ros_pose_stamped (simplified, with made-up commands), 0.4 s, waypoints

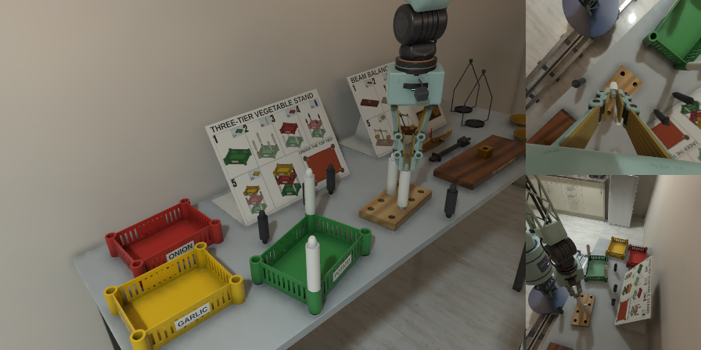R 558 -258 172, 0 0 -100, 78 62 0, 14. Base. Camera 21 591 683, 71 -51 -48, -62 -78 -9
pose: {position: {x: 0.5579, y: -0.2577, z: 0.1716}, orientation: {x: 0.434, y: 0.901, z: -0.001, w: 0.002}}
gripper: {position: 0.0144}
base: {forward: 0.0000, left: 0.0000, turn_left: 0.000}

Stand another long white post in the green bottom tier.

pose: {position: {x: 0.5504, y: -0.2062, z: 0.2158}, orientation: {x: 0.434, y: 0.901, z: -0.001, w: 0.002}}
gripper: {position: 0.0006}
